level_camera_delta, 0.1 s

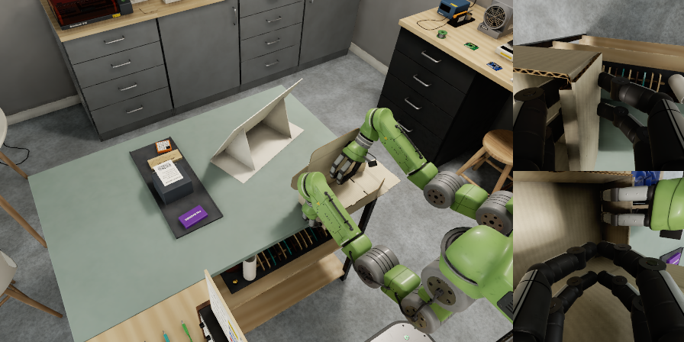R 306 1079 931, -47 82 -33, -69 -58 -43, 0, tips 18 -8 147, 18 6 148, -18 5 147, -18 -9 147. L 238 1194 825, 21 97 14, -80 25 -54, 3, tips 18 5 143, 18 -14 144, -18 -15 144, -18 4 142. Base. Camera 2075, 1 75 67, 100 -1 0

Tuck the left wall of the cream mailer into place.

R469507487502499501500t500510495i500484492m500485492r500515493 L500500500500500500497t500488494i500530481m500530481r500476487 B500500500
